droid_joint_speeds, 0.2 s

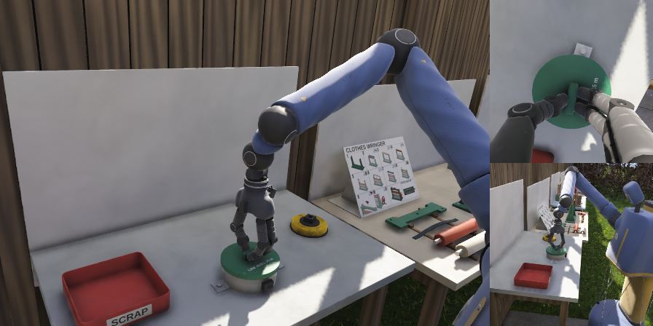R joints 134 25 -123 119 -61 29 7, 646 -72 85, 0 0 -100, -99 11 0, 10, tips 0 -16 176, 15 17 178, -15 15 177. Torso joints 495. Base. Camera 173 678 652, 53 -78 -35, -81 -58 6

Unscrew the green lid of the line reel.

[0.09, -0.05, -0.13, 0.02, 0.15, 0.00, -1.70, 1.00, 0.000, 0.000, 0.000, 0.000, 0.000, 0.000, 0.000, 0.000, 0.005, 0.006, 0.000, 0.000, 0.00]
